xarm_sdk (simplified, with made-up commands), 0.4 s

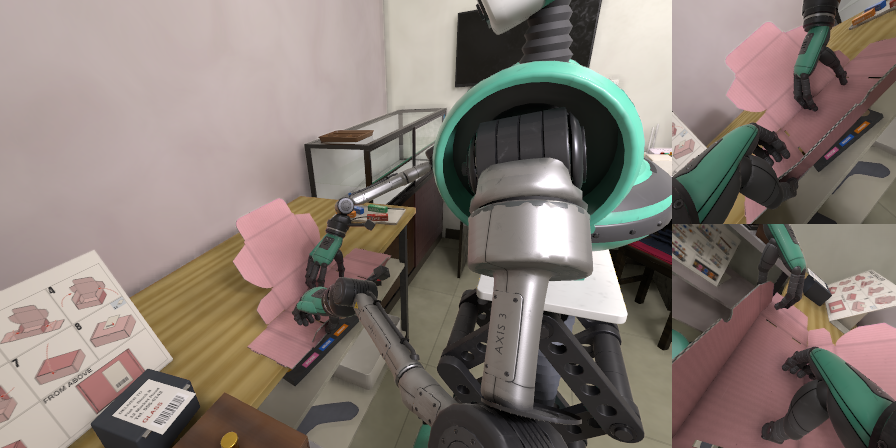R 472 -40 16, 2 1 -100, 17 99 1, 82, tips 15 -2 124, 21 93 126, 3 97 125, -12 96 122, -27 97 106. L 391 135 37, 21 -9 -97, -93 30 -23, 30, tips 16 -25 123, 21 -68 124, 4 -72 125, -13 -71 122, -27 -74 109. Base. Camera 11 623 563, 49 -77 -41, -86 -49 -10
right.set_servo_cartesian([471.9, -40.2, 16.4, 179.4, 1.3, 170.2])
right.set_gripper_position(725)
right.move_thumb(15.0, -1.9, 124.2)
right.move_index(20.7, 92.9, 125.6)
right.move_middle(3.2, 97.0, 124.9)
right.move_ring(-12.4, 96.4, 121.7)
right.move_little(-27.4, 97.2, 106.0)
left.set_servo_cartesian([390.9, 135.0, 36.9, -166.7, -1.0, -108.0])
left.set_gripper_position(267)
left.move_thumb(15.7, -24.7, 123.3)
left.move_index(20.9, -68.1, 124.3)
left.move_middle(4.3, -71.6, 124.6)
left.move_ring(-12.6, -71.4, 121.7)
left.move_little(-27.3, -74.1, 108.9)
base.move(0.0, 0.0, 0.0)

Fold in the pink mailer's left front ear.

right.set_servo_cartesian([468.6, -44.2, 0.4, 179.8, 0.8, 170.5])
right.set_gripper_position(715)
right.move_thumb(15.2, -0.7, 124.5)
right.move_index(20.8, 95.0, 125.4)
right.move_middle(4.1, 95.4, 125.6)
right.move_ring(-12.4, 96.1, 121.8)
right.move_little(-27.4, 97.4, 106.3)
left.set_servo_cartesian([441.4, 113.2, 47.4, -173.1, -6.9, -102.9])
left.set_gripper_position(0)
left.move_thumb(17.9, -49.4, 115.4)
left.move_index(21.0, -56.8, 121.4)
left.move_middle(4.3, -65.2, 122.8)
left.move_ring(-12.6, -67.4, 121.7)
left.move_little(-27.3, -69.1, 108.9)
base.move(-0.1, -0.1, 0.0)
